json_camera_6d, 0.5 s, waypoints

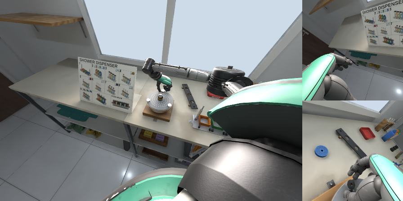R 81 -74 686, -2 68 74, 96 -20 20, 32, tips 15 23 124, 24 70 126, 7 70 125, -10 40 66, -21 39 60. L -363 17 202, -2 69 72, 53 62 -58, 96, tips 15 12 123, 21 -106 124, 4 -106 125, -13 -107 122, -28 -104 102. Base. Head -32 45. Camera 555, 2 -69 -72
{"right": {"position": [0.081, -0.074, 0.686], "rotation": [-0.282, -0.709, 0.647, 0.959, -0.197, 0.202], "gripper": 0.032, "thumb": [0.015, 0.023, 0.124], "index": [0.024, 0.070, 0.126], "middle": [0.007, 0.070, 0.125], "ring": [-0.010, 0.040, 0.066], "little": [-0.021, 0.039, 0.060]}, "left": {"position": [-0.363, 0.017, 0.202], "rotation": [0.849, -0.373, 0.374, 0.528, 0.622, -0.578], "gripper": 0.096, "thumb": [0.015, 0.012, 0.123], "index": [0.021, -0.106, 0.124], "middle": [0.004, -0.106, 0.125], "ring": [-0.013, -0.107, 0.122], "little": [-0.028, -0.104, 0.102]}, "base": [0.000, 0.000, 0.000], "head": [-0.557, 0.785]}

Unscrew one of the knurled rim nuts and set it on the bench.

{"right": {"position": [0.082, -0.073, 0.686], "rotation": [-0.276, -0.708, 0.651, 0.961, -0.193, 0.197], "gripper": 0.023, "thumb": [0.015, 0.028, 0.124], "index": [0.024, 0.063, 0.126], "middle": [0.007, 0.065, 0.125], "ring": [-0.010, 0.040, 0.066], "little": [-0.022, 0.039, 0.059]}, "left": {"position": [-0.362, 0.018, 0.202], "rotation": [0.849, -0.373, 0.374, 0.528, 0.622, -0.578], "gripper": 0.096, "thumb": [0.015, 0.012, 0.123], "index": [0.021, -0.106, 0.124], "middle": [0.004, -0.106, 0.125], "ring": [-0.013, -0.107, 0.122], "little": [-0.028, -0.104, 0.102]}, "base": [0.000, 0.000, 0.000], "head": [-0.557, 0.784]}
